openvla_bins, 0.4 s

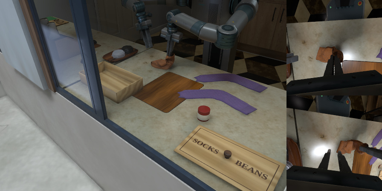R 40 -343 1601, 27 92 29, 56 10 -82, 30. L 168 -264 1506, -4 75 66, 81 41 -42, 4. Base. Camera 726, -6 -83 -56

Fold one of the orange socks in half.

101 102 151 151 116 143 60 98 129 155 117 152 136 0 128 128 128
